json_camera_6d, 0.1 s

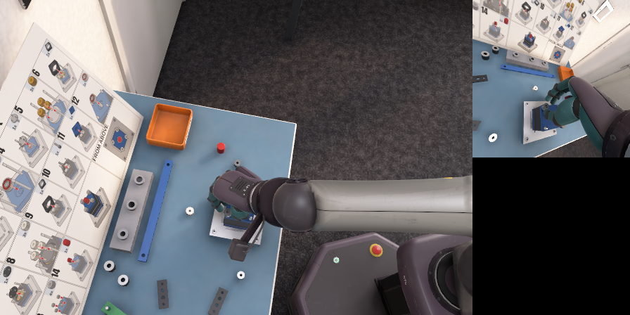R -15 101 839, -5 44 90, -76 -60 25, 16, tips 14 31 124, 24 63 126, 7 63 126, -10 40 66, -22 39 59. Base. Camera 925, 6 -42 -91
{"arm": {"position": [-0.015, 0.101, 0.839], "rotation": [-0.653, 0.667, -0.359, -0.756, -0.605, 0.252], "gripper": 0.016, "thumb": [0.014, 0.031, 0.124], "index": [0.024, 0.063, 0.126], "middle": [0.007, 0.063, 0.126], "ring": [-0.010, 0.040, 0.066], "little": [-0.022, 0.039, 0.059]}, "base": [0.000, 0.000, 0.000]}

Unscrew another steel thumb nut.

{"arm": {"position": [-0.016, 0.100, 0.838], "rotation": [-0.947, 0.264, -0.182, -0.316, -0.868, 0.383], "gripper": 0.016, "thumb": [0.015, 0.031, 0.124], "index": [0.023, 0.062, 0.126], "middle": [0.007, 0.063, 0.126], "ring": [-0.010, 0.040, 0.066], "little": [-0.021, 0.039, 0.059]}, "base": [0.000, 0.000, 0.000]}
